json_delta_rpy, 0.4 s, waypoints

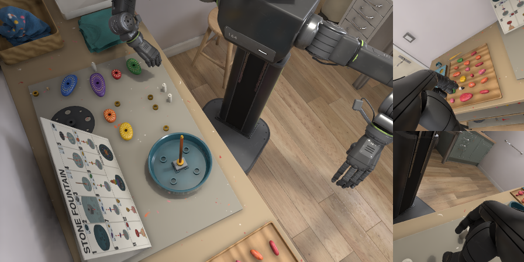R 254 -317 104, -14 -2 -99, -7 100 -1, 19, tips 13 17 105, 12 62 106, 5 36 62, -8 34 55, -18 33 50. L 379 424 325, 0 0 -100, -100 0 0, 81, tips 13 10 103, 18 -89 104, 3 -90 105, -11 -90 102, -24 -88 86. Base. Camera 884 227 1068, -43 -21 -88, -55 83 7

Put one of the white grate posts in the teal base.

{"right": {"position": {"x": -30.3, "y": -42.4, "z": -21.3}, "rotation": {"roll": 0.6, "pitch": -1.6, "yaw": 13.8}, "grip": 0.25, "thumb": {"thumb_x": -0.3, "thumb_y": -0.6, "thumb_z": 0.1}, "index": {"index_x": 0.3, "index_y": -0.2, "index_z": 0.0}, "middle": {"middle_x": 0.0, "middle_y": 0.1, "middle_z": 0.2}, "little": {"little_x": 0.2, "little_y": 0.0, "little_z": 0.1}}, "left": {"position": {"x": -0.5, "y": -0.2, "z": 0.2}, "rotation": {"roll": 0.1, "pitch": -0.1, "yaw": 0.0}}}
